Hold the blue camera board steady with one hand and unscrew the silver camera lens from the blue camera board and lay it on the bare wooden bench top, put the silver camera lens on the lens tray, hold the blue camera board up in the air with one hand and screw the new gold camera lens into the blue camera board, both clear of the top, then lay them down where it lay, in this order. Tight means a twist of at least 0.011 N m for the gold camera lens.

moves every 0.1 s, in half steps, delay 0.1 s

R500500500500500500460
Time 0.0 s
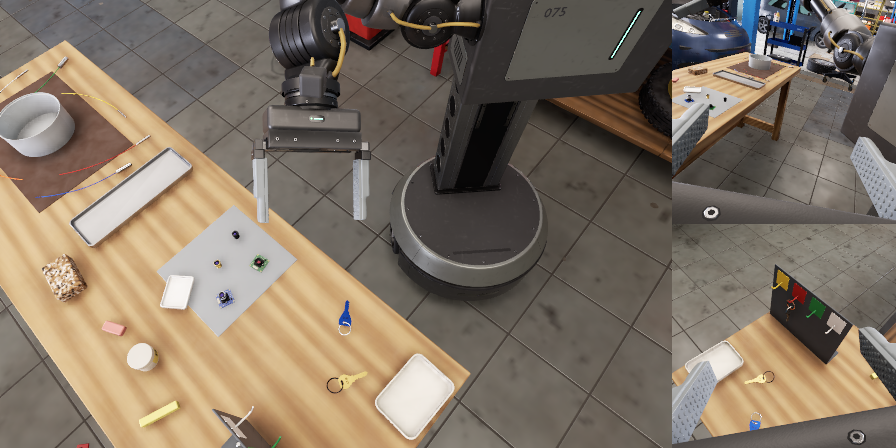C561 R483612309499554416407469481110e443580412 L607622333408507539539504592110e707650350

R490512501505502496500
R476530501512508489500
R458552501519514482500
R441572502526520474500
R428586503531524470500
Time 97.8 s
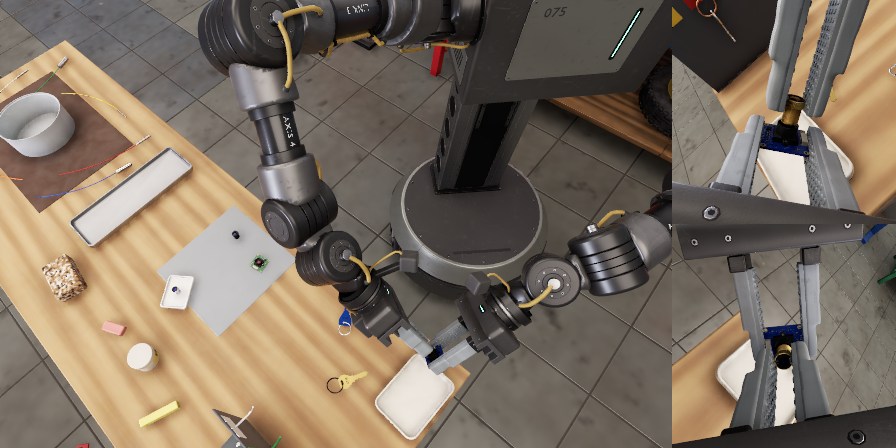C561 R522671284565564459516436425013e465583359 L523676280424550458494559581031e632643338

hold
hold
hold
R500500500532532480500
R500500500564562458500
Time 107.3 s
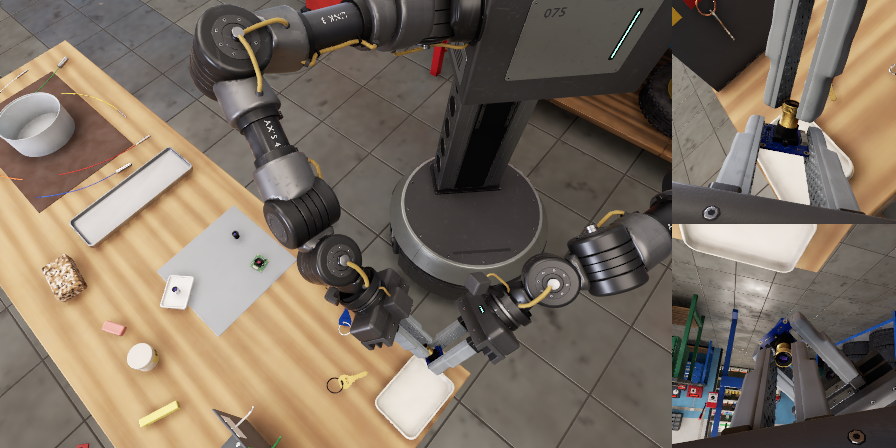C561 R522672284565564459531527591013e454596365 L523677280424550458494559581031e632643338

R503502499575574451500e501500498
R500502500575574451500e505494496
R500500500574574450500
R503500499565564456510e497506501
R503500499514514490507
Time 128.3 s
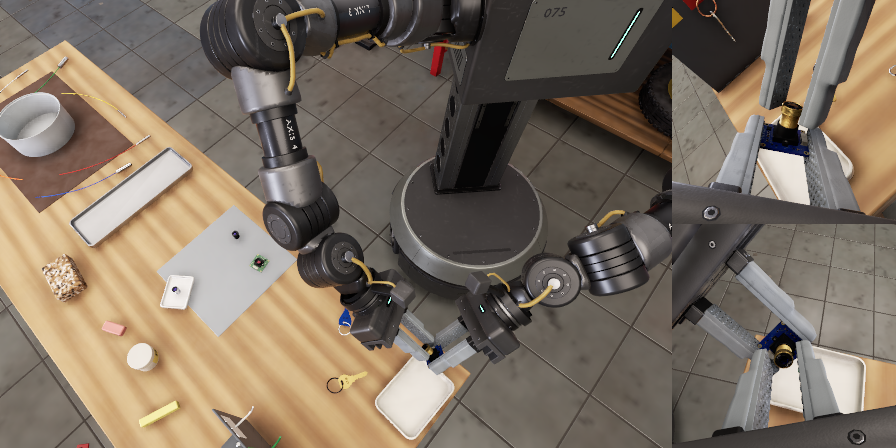C561 R522672284565564459472470409020e466583358 L523676280424550458494559581031e632643338

R500500500425424549500
R499500502441440538500
R500498500470470521500
hold
hold
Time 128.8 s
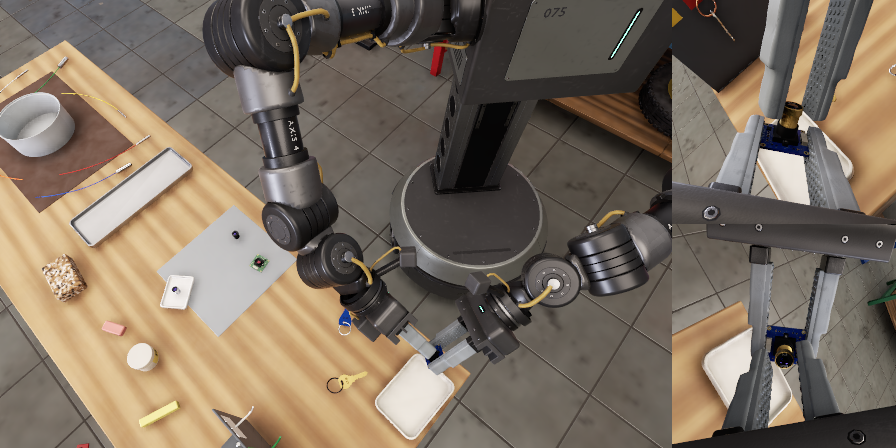C561 R522672284565564459533428440020e468582357 L523676280424550458494559581031e632643338

hold
R500502500500500500489
R502502501505504496500
R502500501530530479500
R500498500559556462500
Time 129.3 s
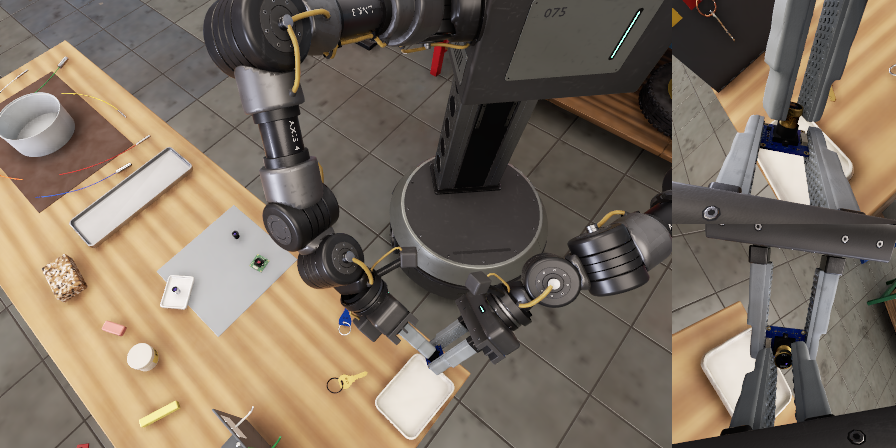C561 R522672284565564459530429436013e468582357 L523676280424550458494559581031e632643338

R499500502571570454500
R499500502575574451500
R500500500575576451500
R500500500575576451500
R500500500574574450500
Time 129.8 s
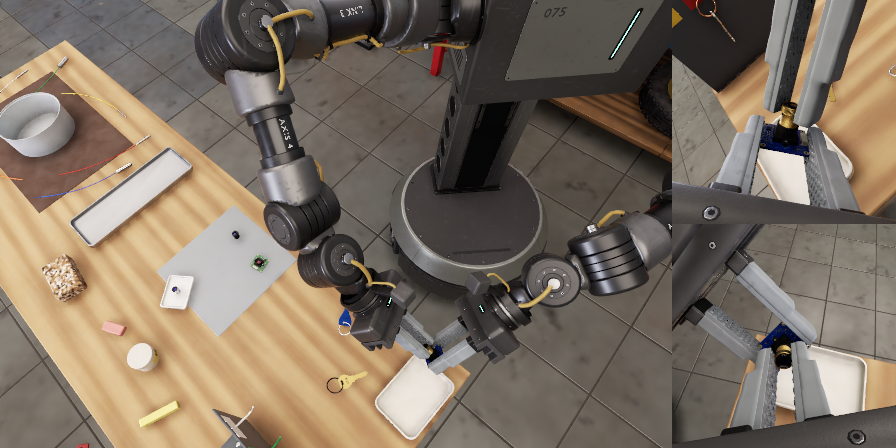C561 R522672284565564459458486410013e462586360 L523676280424550458494559581031e632643338

R499500502574574450500
R499498502575574451500
R502498501575574451500
R502500501576574450500
R500500500576574450500
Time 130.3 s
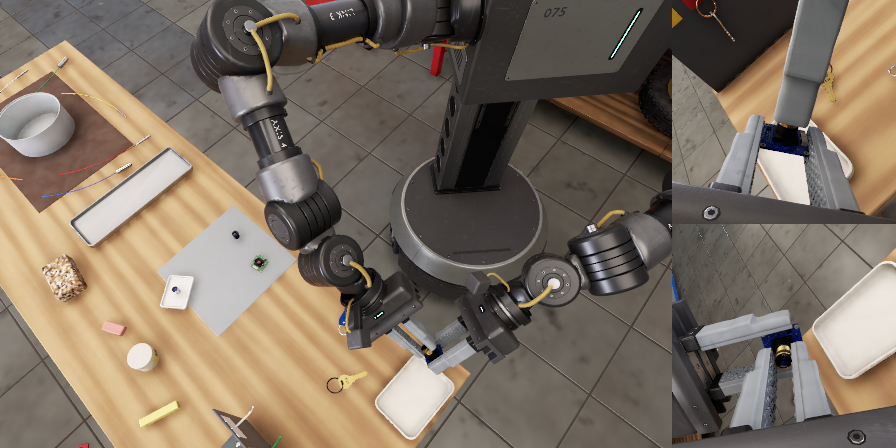C561 R522672284565564459424558470013e458592363 L523676280424550458494559581031e632643338

R499500502575574451500
R499498502574574453500
R502498501575574451500e495508504
R502500501574574450500
R500500500575574451500e500498500
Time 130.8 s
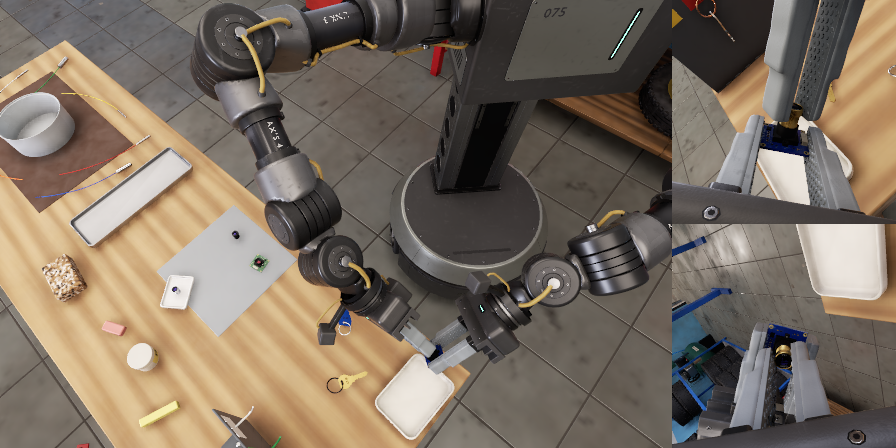C561 R522672284565564459466573560013e455596364 L523676280424550458494559581031e632643338

R499500502575574451500
R500498500575574451500e504494498
R502500501575574451500
R500498500575574451500e504494498
R499498502575574451500
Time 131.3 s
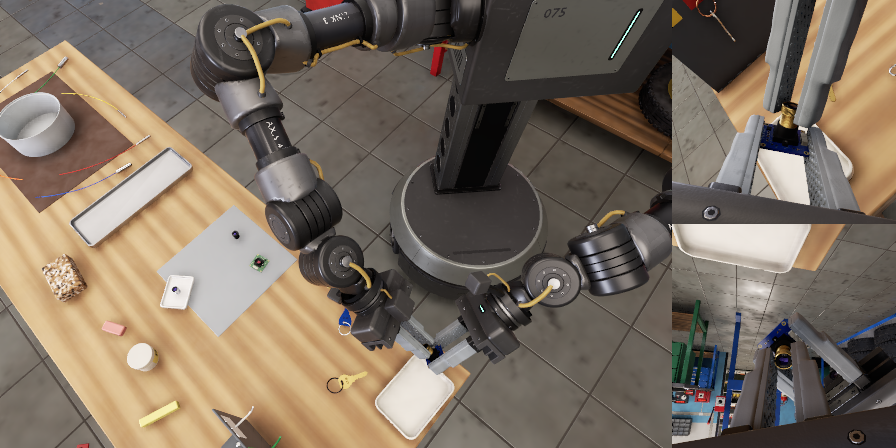C561 R523672284565564459542515590013e455596365 L523676280424550458494559581031e632643338

R499500502574574450500e500500500
R499500502575574449500
R500500500576574450500
R500498500566564458510
R500498500515514491507
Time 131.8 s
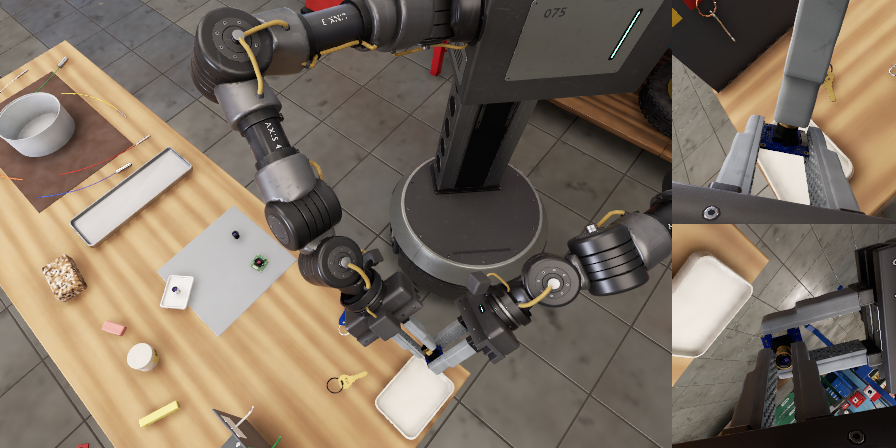C561 R522672284565564459576447539013e454598365 L523676280424550458494559581031e632643338

R499498502459462526500
R502498501430432545500
R502500501425426549500
R501500498426426550500e518474488
R500500500426426550500
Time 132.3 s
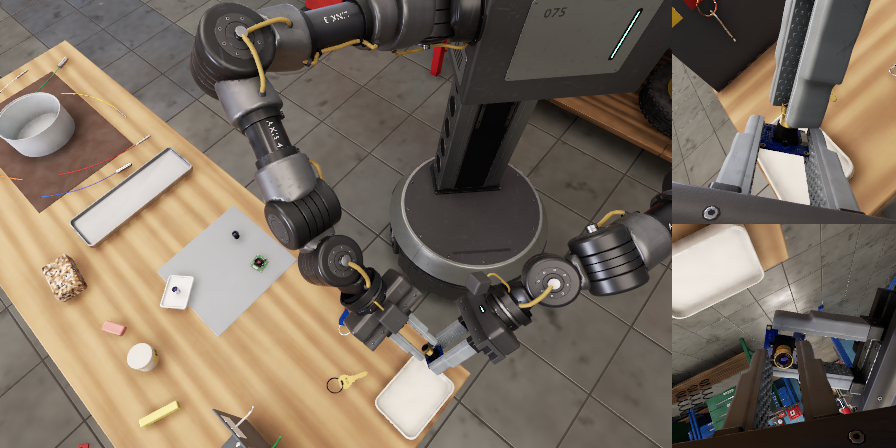C561 R522672284565564459564483575020e455596364 L523676280424550458494559581031e632643338

R502498501424424550500
R502500501425426549500
R500500500425426549500
R500500500425426549500
R502500501425426549500
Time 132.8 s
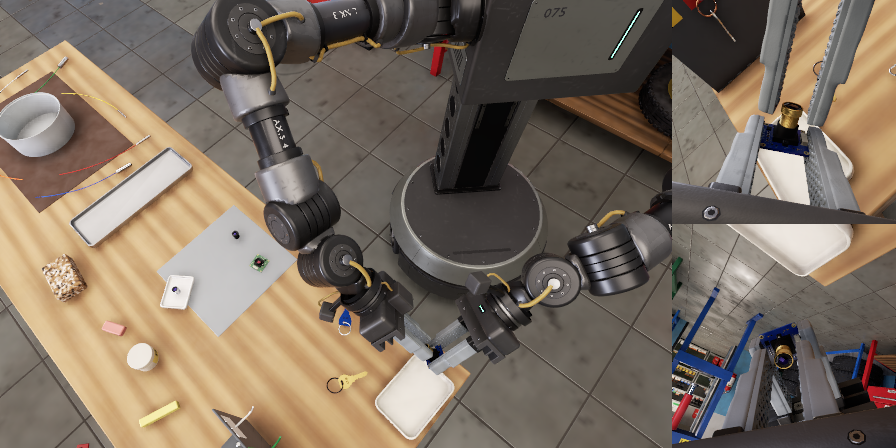C561 R522672284566564460496556582020e459590362 L523676280424550458494559581031e632643338

R500500500425428549500
R500498500424426550500
R500498500424426550500
R502500501426426550500
R500500500426428550500e517488489
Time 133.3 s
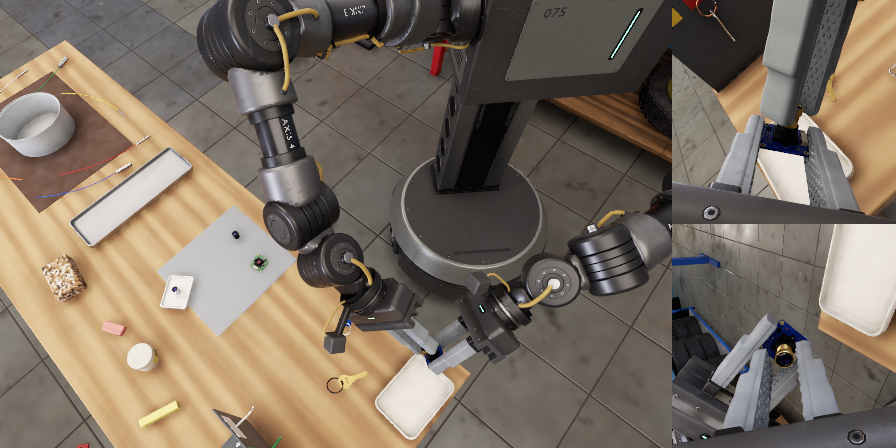C561 R522672284565564459433574507020e464585359 L523676280424550458494559581031e632643338

R500500500425426549500e508494496
R500500500425426549500e497502501
R500500500425426549500
R500500500425426549500e500500500
R502500501425426549500e496504502
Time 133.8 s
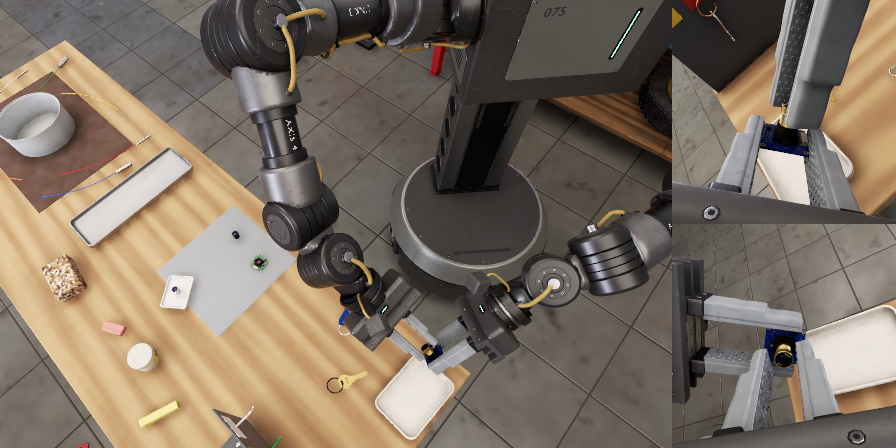C561 R522672284565564459436518425020e466583358 L523676280424550458494559581031e632643338

R502500501426426550500e498500503
R500498500426426550500e499500502
R500498500425426549500
R500500500425426549500e503498499
R500500500429430546500e501500498
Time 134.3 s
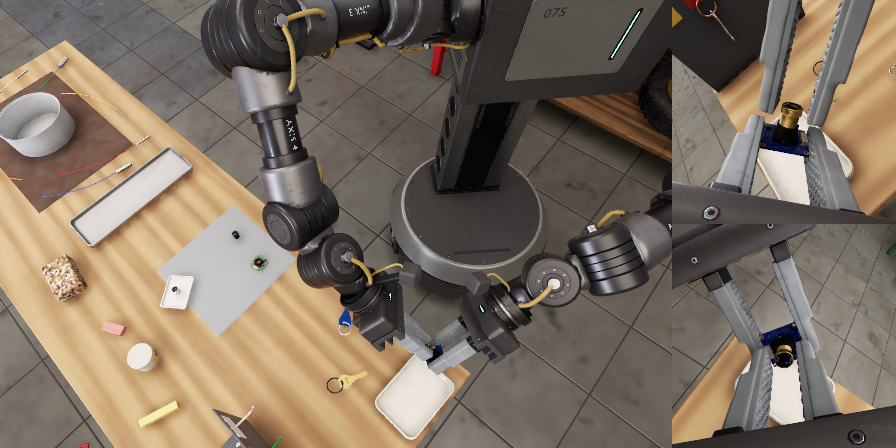C561 R522672284565564459503444417020e466583358 L523676280424550458494559581031e632643338

R500500500454456530500
R500500500482482512500
R502500501
hold
hold
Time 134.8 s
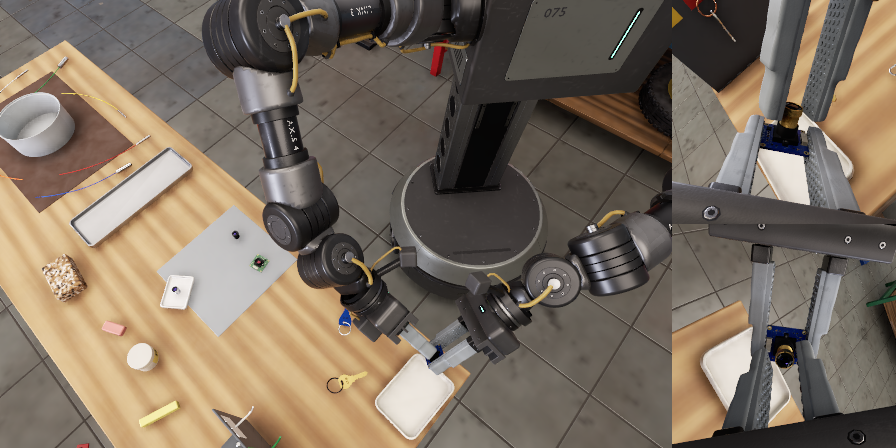C561 R522672284565564459534428440020e467583357 L523676280424550458494559581031e632643338

R500498500500500500490
hold
hold
hold
R500500500517516489500
R500500500543544471496
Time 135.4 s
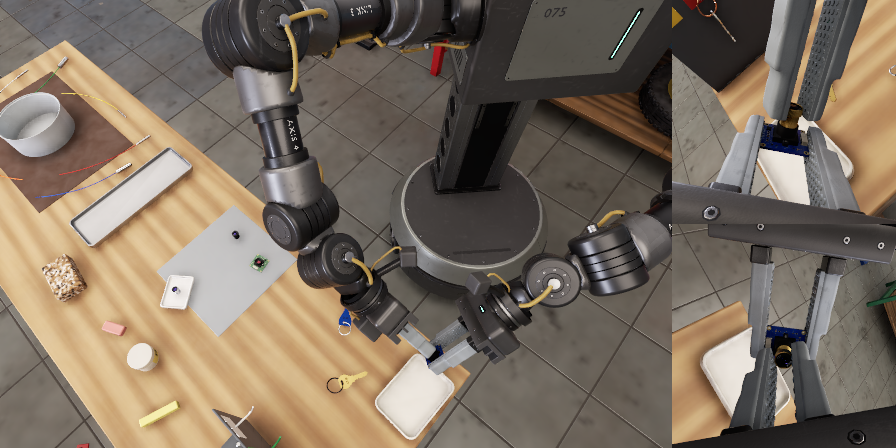C561 R522672284565564460534428440013e467583358 L523676280424550458494559581031e632643338

R500500500565566456500
R500500500575574451500
R500500500575574451500
R502500501575574451500
R502500501574574450500
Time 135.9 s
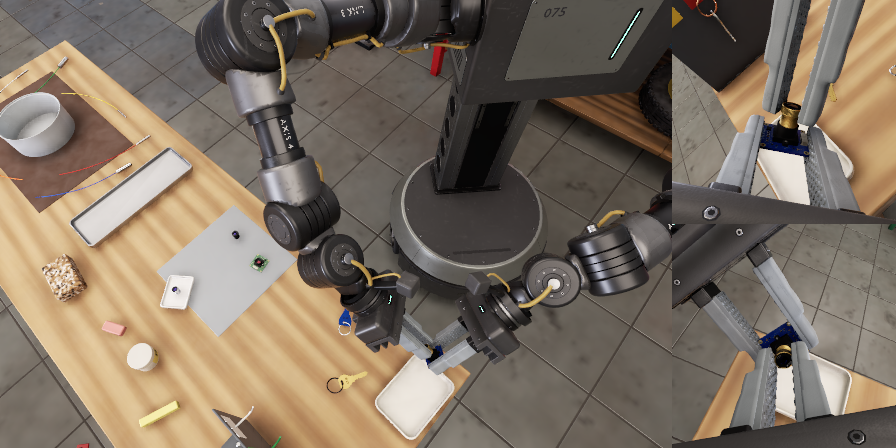C561 R522672284565564460472471409013e462587360 L523676280424550458494559581031e632643338

R499500502575576449500
R500500500575574451500
R500500500575574451500
R502500501575574451500
R502500501575574451500
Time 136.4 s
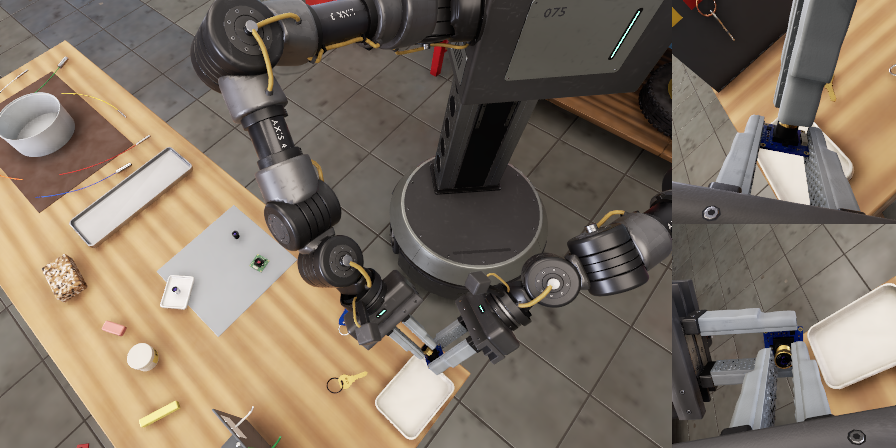C561 R522672284565564459425547453013e458592363 L523676280424550458494559581031e632643338

R500500500574574450500
R500500500574574450500
R500500500575574451500e495508504
R502498501575574451500
R502498501575574451500e504494498
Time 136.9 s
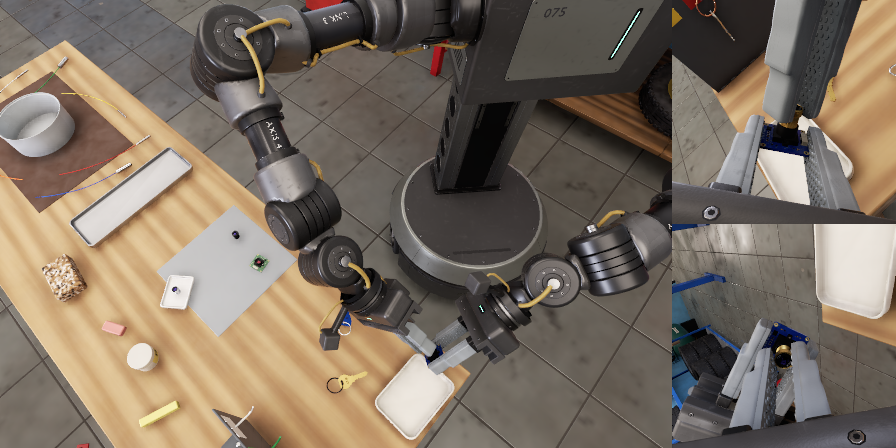C561 R522672284565564459453576544013e455596365 L523677280424550458494559581031e632643338

R502500501575574451500
R500500500575574451500e501498498
R500500500576574450500
R500500500575574449500e500498500
R500500500576574450500
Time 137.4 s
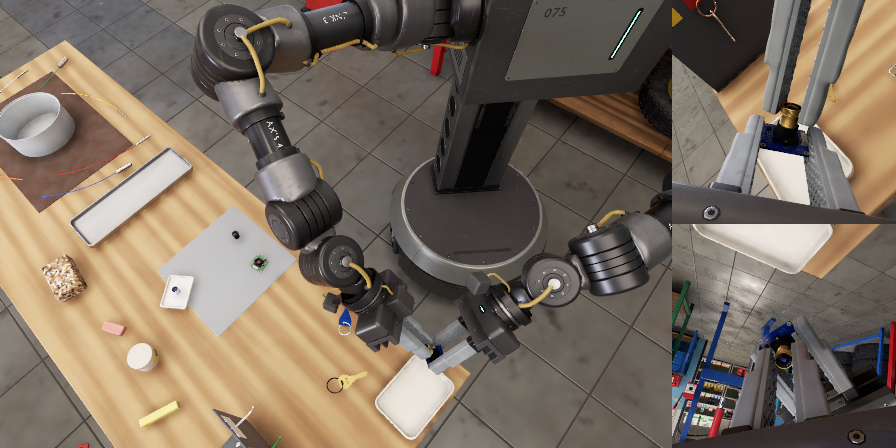C561 R522672284565564459527530591013e455597365 L523676280424550458494559581031e632643338

R502498501575574451500e500500500
R502498501575574451500e503496499
R502500501574574450500
R500500500574574450500
R500500500543542471510
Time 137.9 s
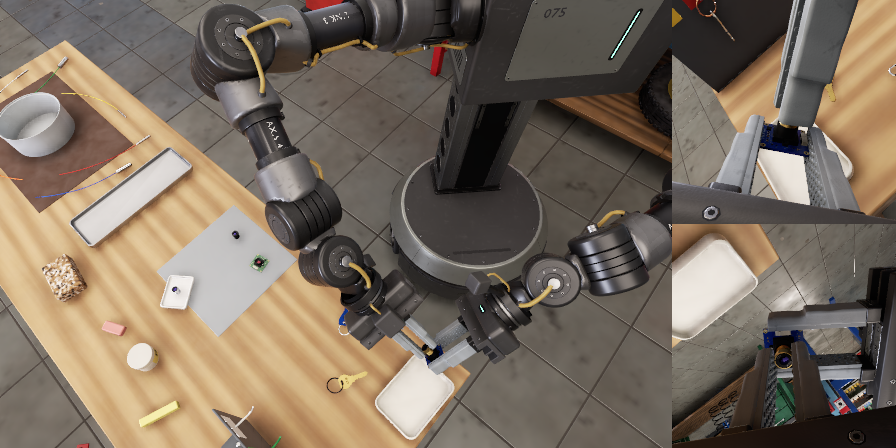C561 R523672284565564459575454548013e455597365 L523676280424550458494559581031e632643338

R500500500486486510507e509484494
R500498500443442539500
R502498501428428548500e519468489
R502500501425426549500
R500500500425426549500
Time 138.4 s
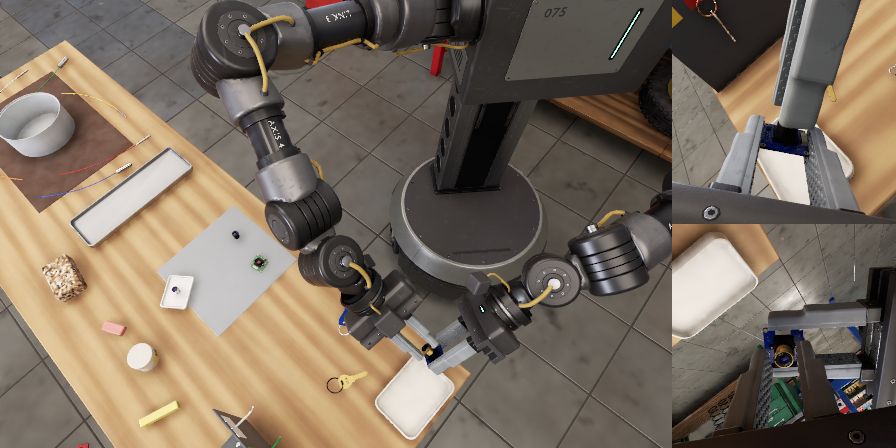C561 R522672284565564459571468563020e456594364 L523676280424550458494559581031e632643338

R500500500425426549500
R500498500425426549500
R502498501425426549500
R502498501425426549500e513486492
R500500500426428550500
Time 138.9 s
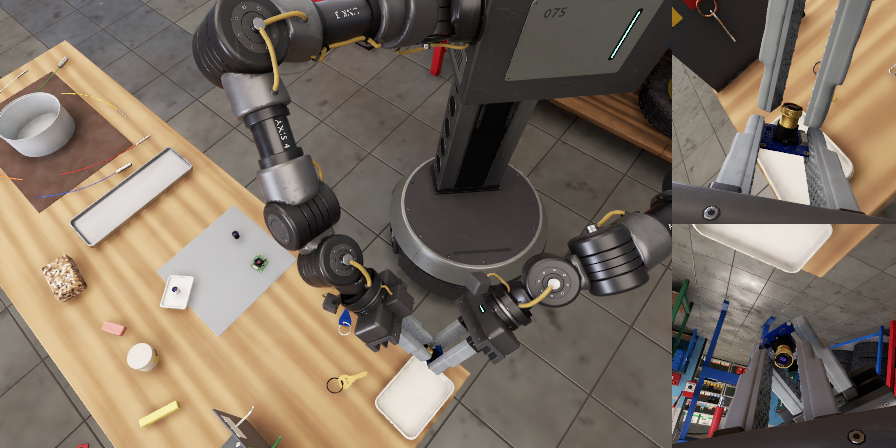C561 R522672284566564459512544589020e461588361 L523676280424550458494559581031e632643338

R500500500424426550500
R500500500425426549500
R500500500426426550500
R500500500425426549500
R502498501425426549500e508494496
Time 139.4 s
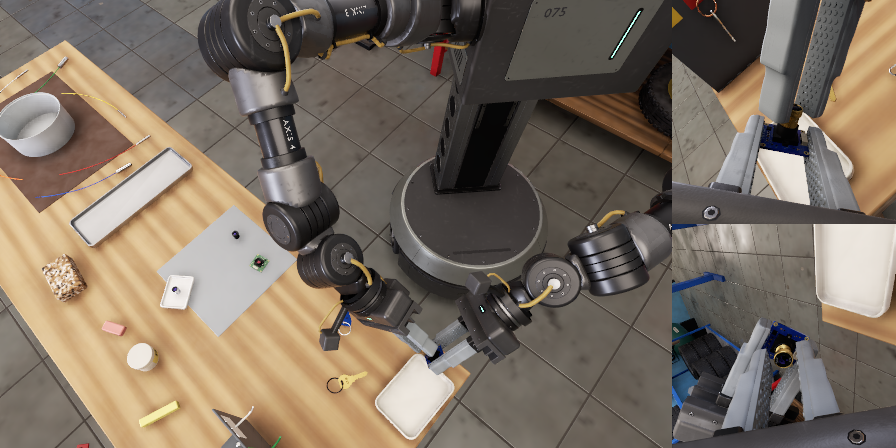C561 R522672284565564460442577527020e465584359 L523676280424550458494559581031e632643338

R500500500425428549500e499500502
R500500500425426549500e495504504
R500500500425426549500
R500498500425426549500e499500502
R502498501426428550500e499498502
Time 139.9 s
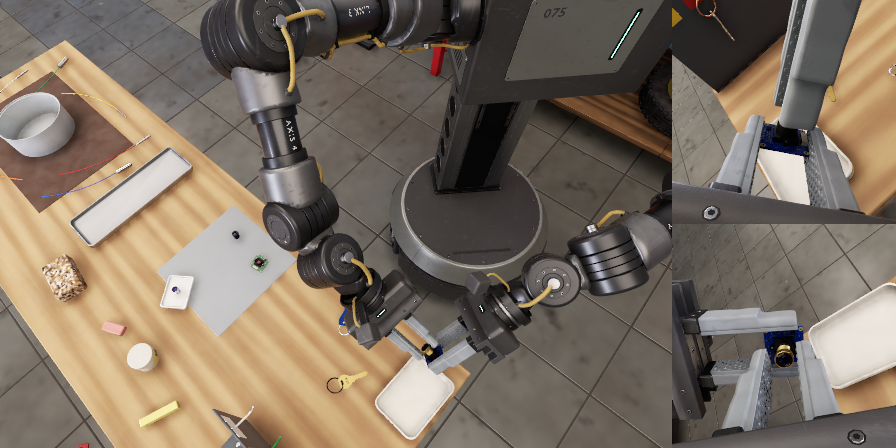C561 R522672284566564459429533438020e467583358 L523676280424550458494559581031e632643338

R502500501425426549500e496502502
R500500500425426549500e497502501
R500500500426426550500e497502501
R500500500426426550500
R502500501425426549500e504498498
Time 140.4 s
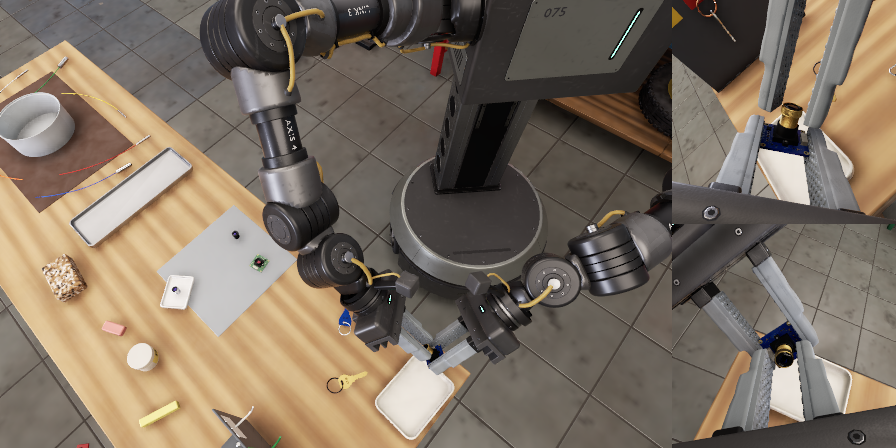C561 R522672284565564459487457411020e466583358 L523676280424550458494559581031e632643338

R500498500440442540500
R500498500471470519500
hold
R500502500500500500500
R500500500
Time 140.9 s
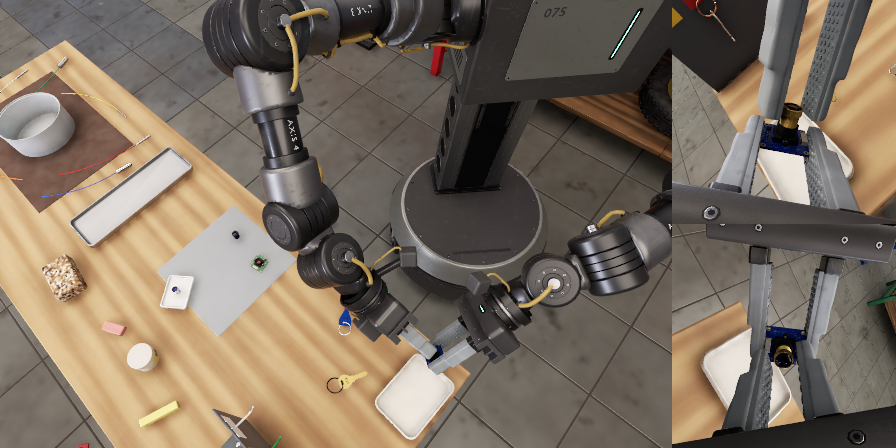C561 R522672284566564460533428439020e467583357 L523676280424550458494559581031e632643338

hold
R500498500500500500489
R500500500
hold
R502500501
R502500501505504496500
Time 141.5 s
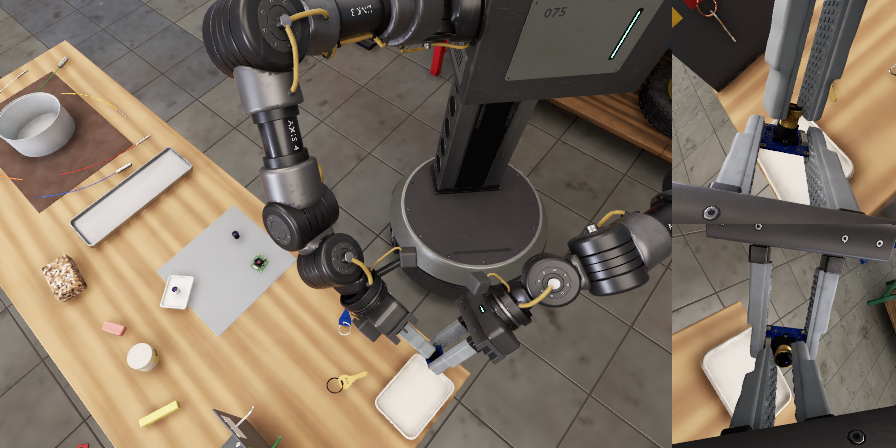C561 R522672284565564459533428439013e467583357 L523676280424550458494559581031e632643338

R502500501529530481500
R502500501558556464500
R500500500571570454500
R500500500574574450500
R500500500574574450500
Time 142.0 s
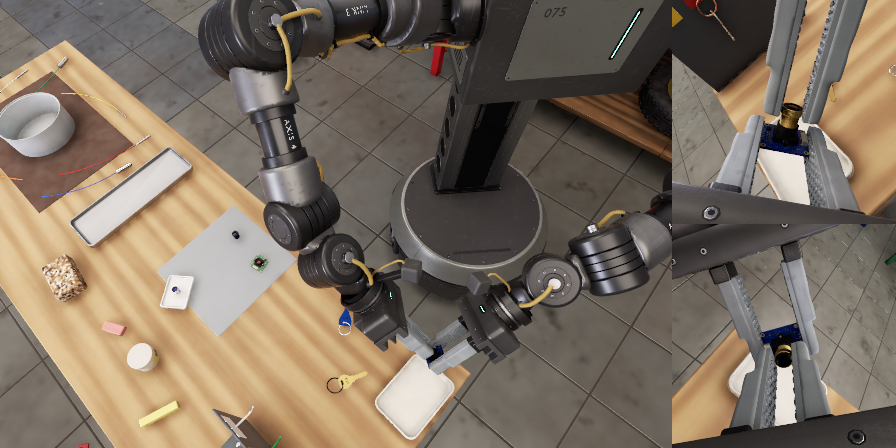C561 R522672284565564460495451413013e464585359 L524676280424550458494559581031e632643338

R502500501576574450500
R502500501575574451500
R502500501575576451500
R502500501574574450500
R500500500574574450500
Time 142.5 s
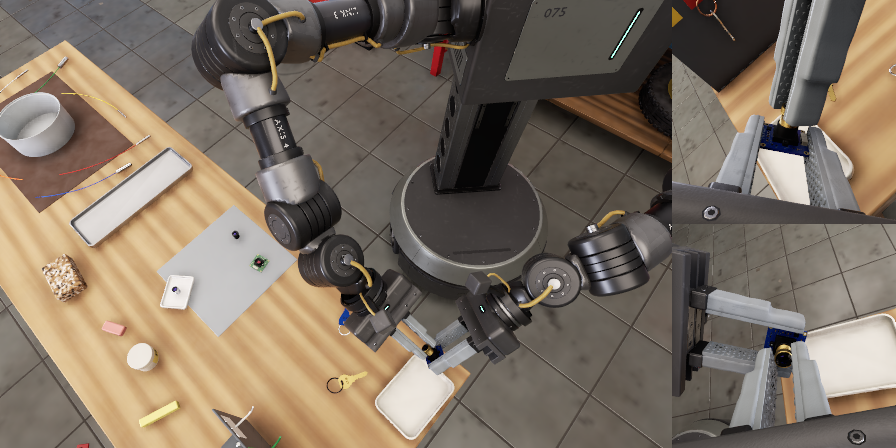C561 R522672284565564459435519426013e459590362 L523676280424550458494559581031e632643338

R500500500576574450500
R500500500575574451500
R502500501575574451500
R502500501575574451500
R500500500575574451500e496508502
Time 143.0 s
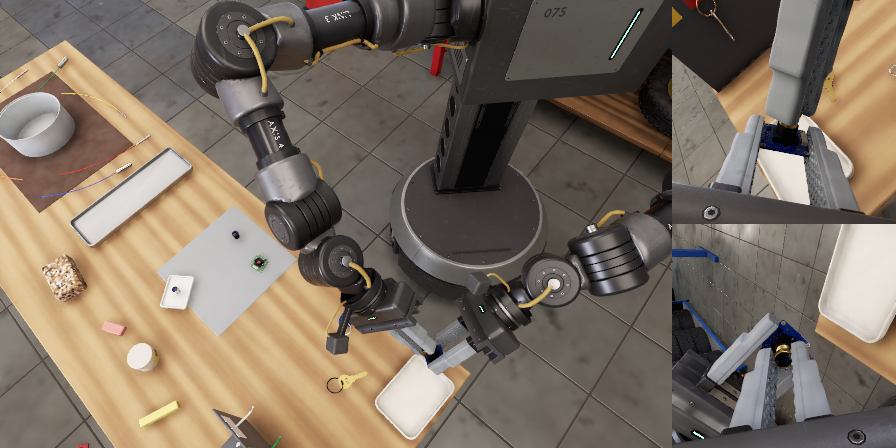C561 R522672284565564459437576518013e455595364 L523676280424550458494559581031e632643338

R500500500576574450500e500500500
R500500500576574450500e501500498
R502500501575574451500
R502500501575574451500e500500500
R500500500575574451500e504494498
